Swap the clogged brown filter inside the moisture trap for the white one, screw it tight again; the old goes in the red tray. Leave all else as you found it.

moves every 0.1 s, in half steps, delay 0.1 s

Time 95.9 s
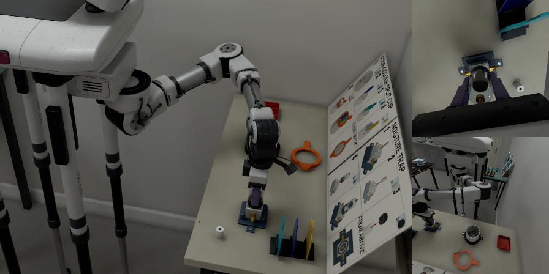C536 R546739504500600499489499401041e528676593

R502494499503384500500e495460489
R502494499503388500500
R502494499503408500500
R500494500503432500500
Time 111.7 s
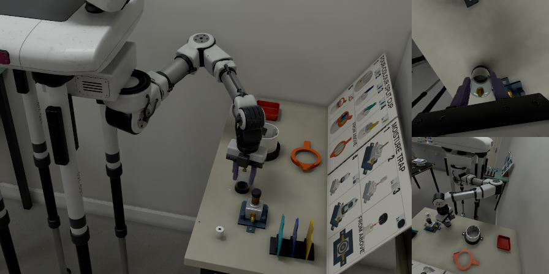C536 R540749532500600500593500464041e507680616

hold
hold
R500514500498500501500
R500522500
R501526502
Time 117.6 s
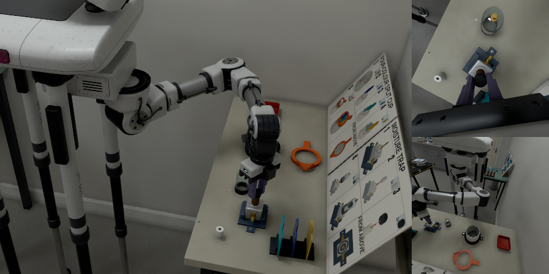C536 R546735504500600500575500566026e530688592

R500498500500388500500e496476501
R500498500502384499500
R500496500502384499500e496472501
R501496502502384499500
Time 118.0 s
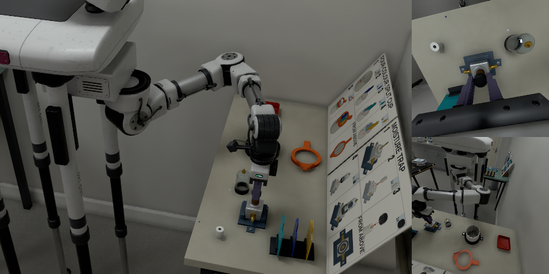C536 R545735504499600500508500600026e529684593

R501494502502386499500e493466500
R501494502502386499500
R500494503503384498500e493462497
R500494503503384498500
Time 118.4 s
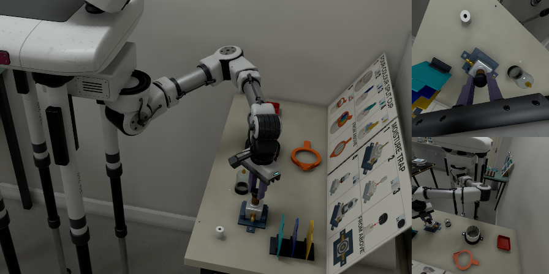C536 R545735504499600499432500574026e528679593

R500494503502386499500e490460497
R500494503502386499500
R500494503502384499500e490458493
R500494503502384499500
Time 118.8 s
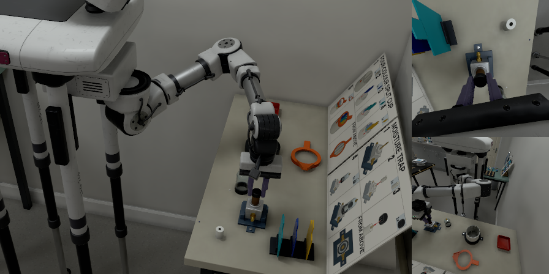C536 R546735504500600499400500500026e526672593

R500494503503386500500e499490496
R500494503503386500500
R497494502502384499500
R497494502502384499500e500500500
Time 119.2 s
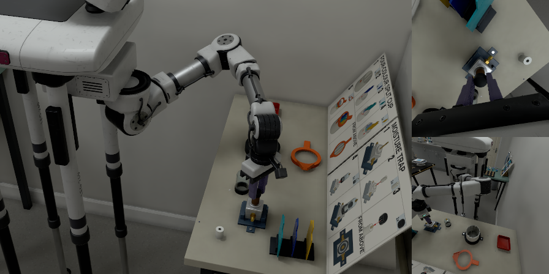C536 R546735504500600500432499427026e526668592

R497494502502386499500
R497494502503386500500
R498494501503384500500e502500499
R498494501502384499500
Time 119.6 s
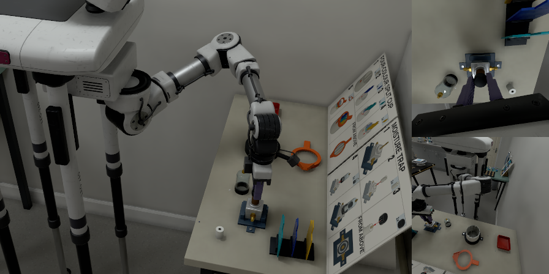C536 R546735504500600499508499400026e525667592

R498494501502386499500e501504502
R498494501502390499500e502502499
R497494500500408500500
R497494500500432500500
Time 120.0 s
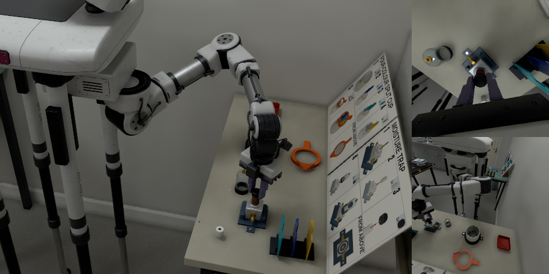C536 R546735504500600500578500438026e526668592

R497494500500464500500
R498494501500486500500
hold
hold
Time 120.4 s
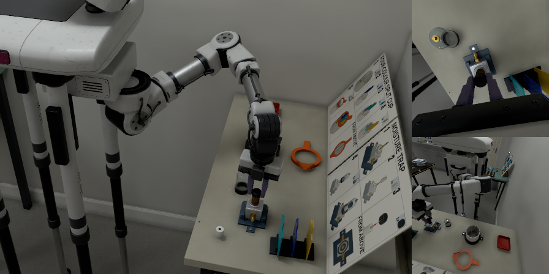C536 R546735504500600500594500466026e525667592

R500500500500500500500
hold
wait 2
R498498501500502500513
R497496500500508500500
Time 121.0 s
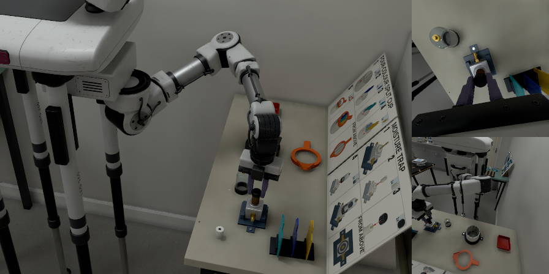C536 R546735504500600500594500467026e525667592

R497496500500526500500
R500496500500548500500
R500500500500578500500e507522503
R500502500500602500500
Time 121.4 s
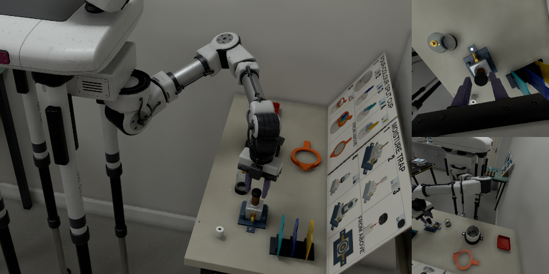C536 R545735504500600500587500450039e526669592

R500502500500612500500e508530501
R500500500501614502500
R500500500501616502500e507528500
R500500500498616501500
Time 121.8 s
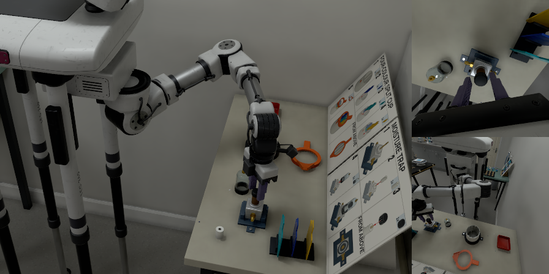C536 R545735504500600500528500404039e527675593

R501500502498614501500e504526502
R500500500500614500500
R500500500500614500500
R499502498500614500500e506526498
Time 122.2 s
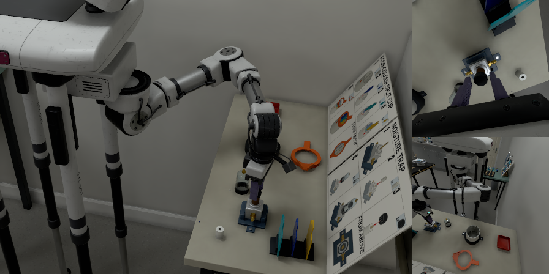C536 R546735504500600500448500414039e528681593

R501502502500614500500
R500500500501616502500e505516496
R500500500501616502500
R500500500500614500500
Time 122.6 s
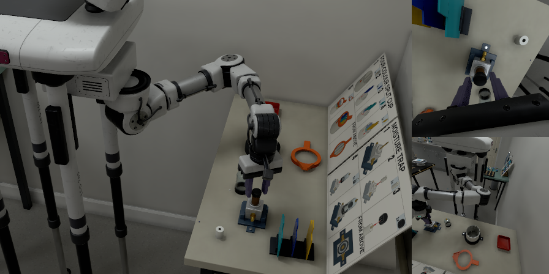C536 R545735504500600500402500480039e530686593

R500500500498614501500e503522498
R500502500498616501500
R500500500500616500500e502512499
R500500500500614500500e497480502
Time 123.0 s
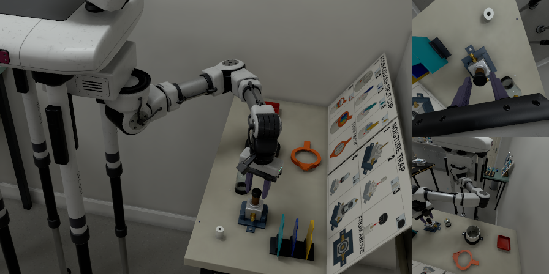C536 R546735504500600500419500559039e530691592

R500500500500614500500e497476502
R500500500498614501500
R499502498498616501500e502514499
R500502500500616500500
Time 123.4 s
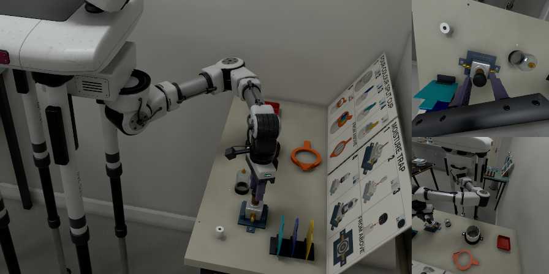C536 R545735504500600500488500599039e530689592

R500500500500614500500e500494497
R500498500501610502461e498480501
R500500500500592500500
R500500500498564501500e498502504
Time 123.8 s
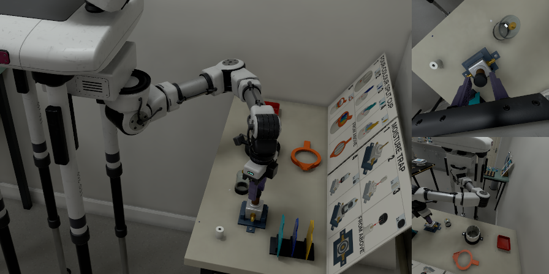C536 R546735504500600500564500577039e530689592

R500500500498514501500
R500500500500466500500
R500500500502424499500e498486504
R500500500502398499500
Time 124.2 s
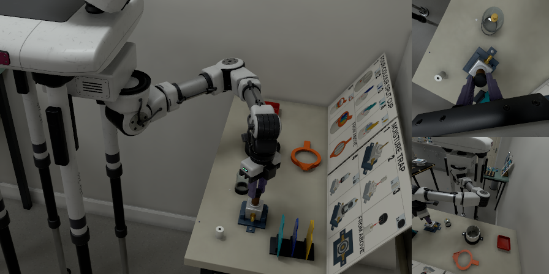C536 R545735504500600500575500566026e530689593

R500500500502386499500e497474500
R500498500502384499500
R500498500502386499500e496472501
R501496502502386499500
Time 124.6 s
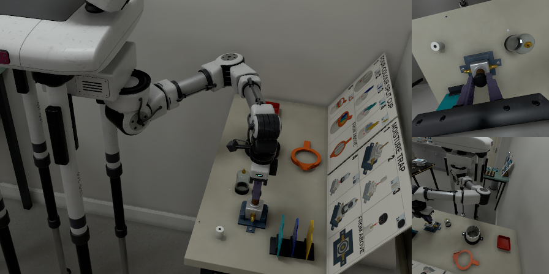C536 R545735504500600499508501600026e529685593

R501496502502384499500e494468499
R501494502502384499500
R500494503502384499500e494464495
R500494503503386500500
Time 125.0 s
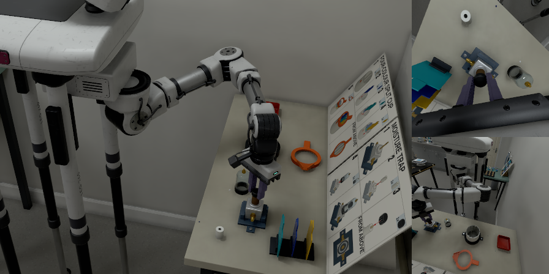C536 R545735504500600499432501574026e528679593

R500494503503386500500e494464495
R500494503503384500500
R500494503503384500500e491458494
R500494503503386500500
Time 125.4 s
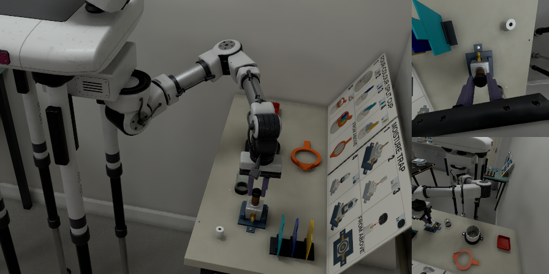C536 R546735504500600499400500500026e527673593

R500494503503386500500
R498494504503384500500e499492498
R497494502502384499500
R497494502502384499500
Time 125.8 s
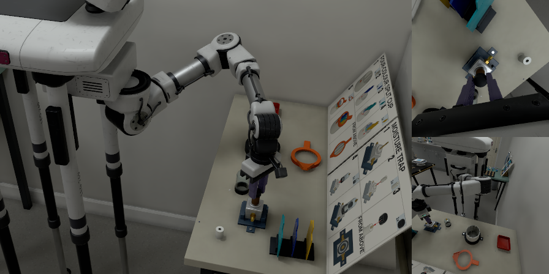C536 R546735504500600499432499426026e526668592

R497494502502386499500e499498498
R497494502503386500500
R497494502501386502500e502504499
R498494501500384500500e502502499
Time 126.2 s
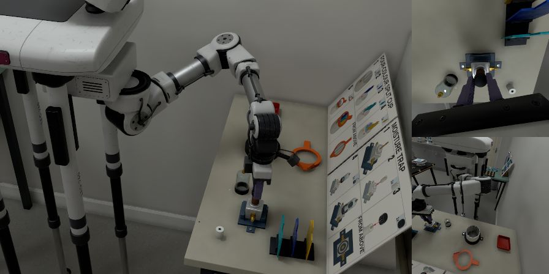C536 R546735504500600500508500400026e525667592

R498494501502384499500
R497494500502388499500e502502499
R497494500502408499500
R497494500500434500500
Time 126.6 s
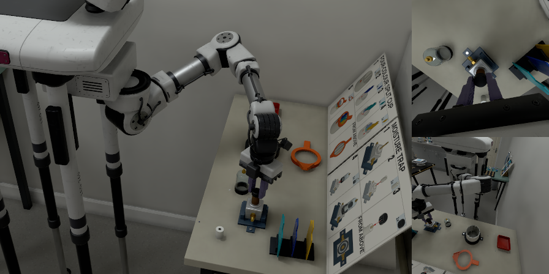C536 R546735504500600500579500438026e525667592

R497496500500464500500
hold
hold
hold
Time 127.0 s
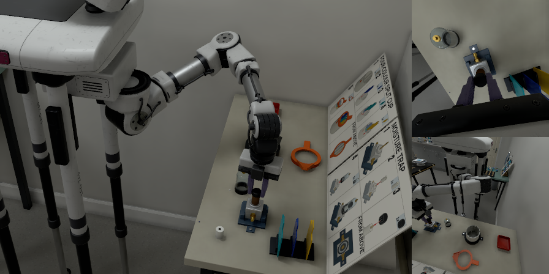C536 R546735504500600500594500466026e525667592

R500500500500500500500
hold
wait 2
R499498498500502500513
R497496500500506500500
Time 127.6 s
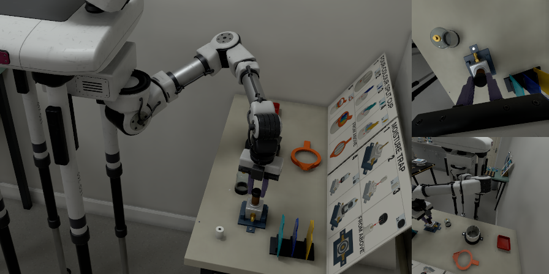C536 R546735504500600500594500466026e525667592

R497496500500526500500
R497496500500550500500
R500498500498580501500e505522504
R501502502498602501500
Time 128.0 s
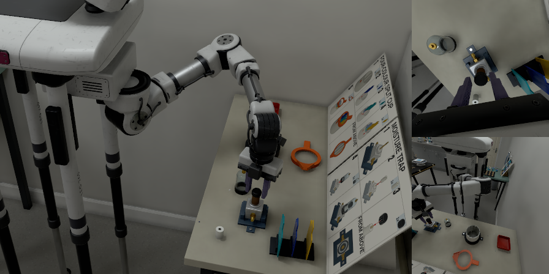C536 R545734504500600500583500444039e526669592

R500502500500612500500
R500500500500614500500e508530501
R500500500500614500500
R500500500501614502500
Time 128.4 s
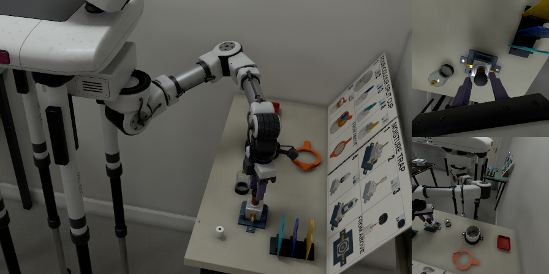C536 R546735504500600500518500402039e527675593

R500500500501614502500e508526497
R500500500500614500500
R500500500498616501500e504524499
R500502500498616501500
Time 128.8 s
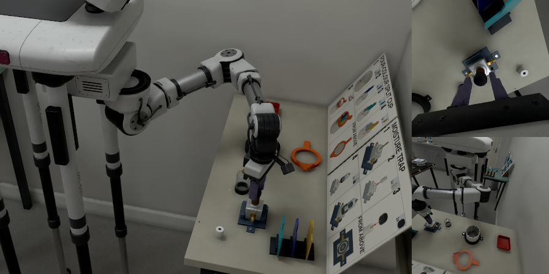C536 R545735504500600500448500414039e529681593

R500502500500614500500e503518500
R500500500500614500500
R500498500500614500500
R500500500500616500500e505522494
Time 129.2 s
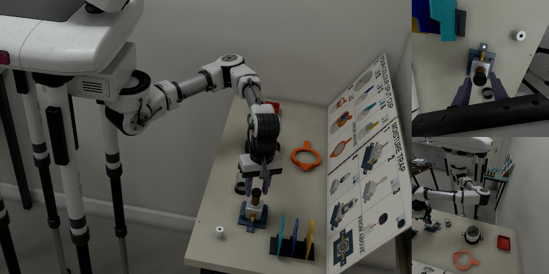C536 R545735504500600500402500480039e530686593

R500502500500616500500
R500502500500614500500e502514499
R500500500501614502500e500492500
R500500500501616502500e498480501
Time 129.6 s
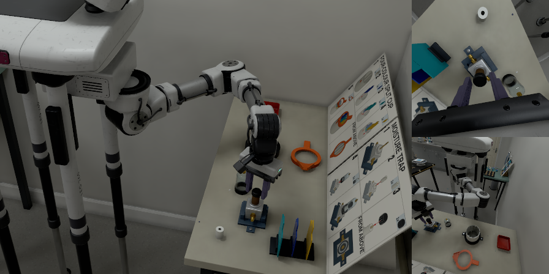C536 R545735504500600500419500558039e530690592

R500500500498616501500e498494501
R500502500498614501500
R500500500498614501500e502516499
R500500500500614500500e500502500
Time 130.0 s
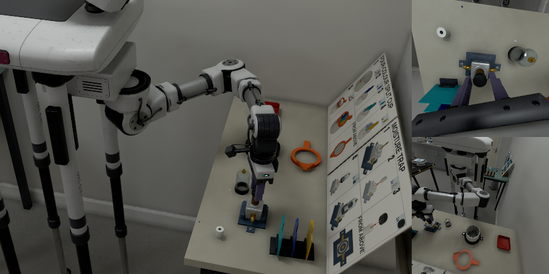C536 R546735504500600500488500599039e530690592

R500500500500614500500e496480505
R500500500498612501461e497484502
R500498500498592501500
R500502500500564500500
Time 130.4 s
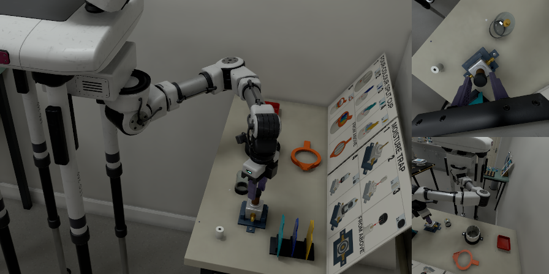C536 R545735504500600500571500571039e530688593

R500500500500514500500
R500500500500466500500
R500500500500424500500e497480502
R500500500502398499500
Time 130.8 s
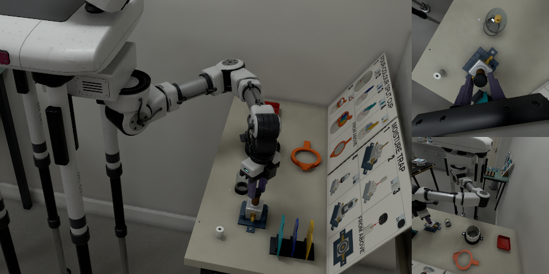C536 R545735504500600500571500571026e530690592

R500498500502386499500
R500498500502386499500e497478502
R500496500502386499500
R501496502502384499500e494468502
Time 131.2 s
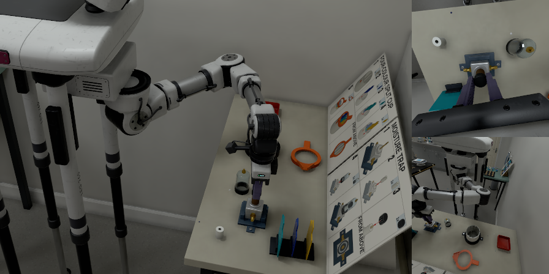C536 R545735504500600500508500600026e529685593

R501496502502384499500
R501494502502384499500e494468499
R501494502502386499500
R500494503502386499500e493466497
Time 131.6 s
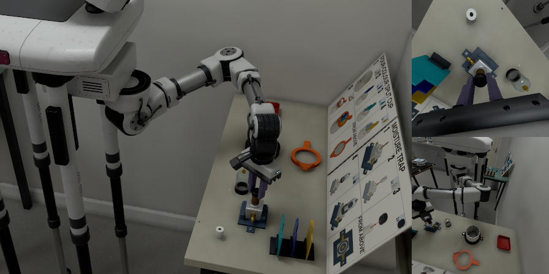C536 R545735504500600499425500566026e528680593

R500494503502384499500e492462499
R500494503502384499500
R500494503502384499500e490462497
R500494503502386499500
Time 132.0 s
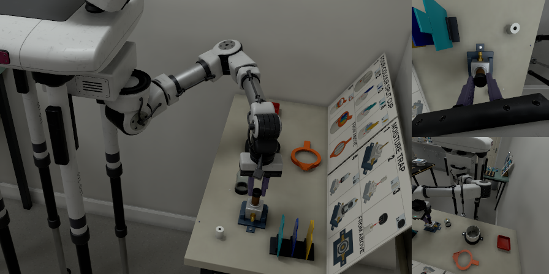C536 R546735504500600499401500490025e527674593

R500494503503386500500e490458493
R497494502503386500500e495478496
R497494502502384499500e499494498
R497494502502384499500
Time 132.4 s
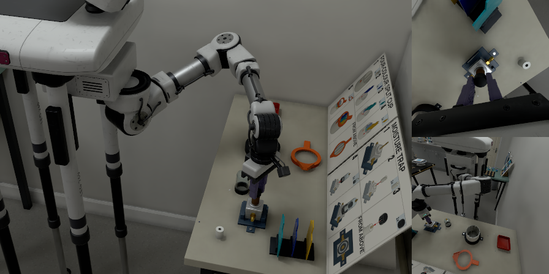C536 R546735504500600499440499420025e525668592

R497494502502384499500e500500500
R497494502503386500500
R497494502501386502500e497492500
R496494501500386500500e500502500
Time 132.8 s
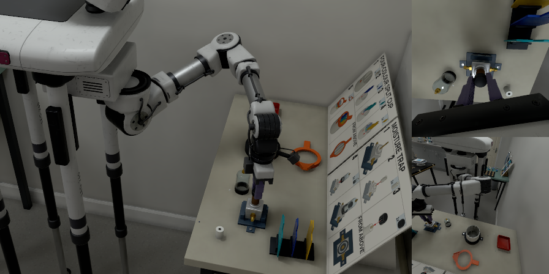C536 R546735504500600500518500402025e525668592

R497494500502384499500
R497494500500388500500
R497494500500408500500
R497494500500434500500e503508500
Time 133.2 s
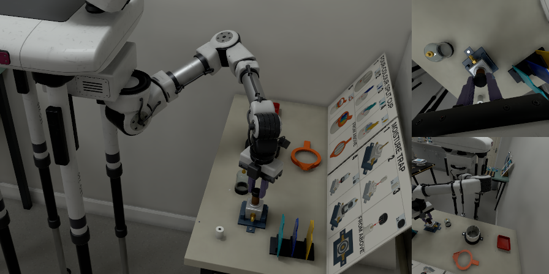C536 R546735504500600500584500445025e525666592

R497494500500464500500
hold
R497494500500498500500
hold
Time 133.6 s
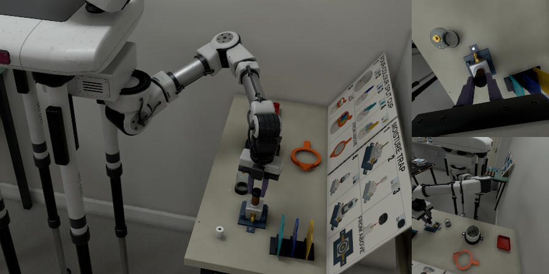C536 R546735504500600500594500466025e525667592

R500500500
hold
hold
hold
R497498500500502500514
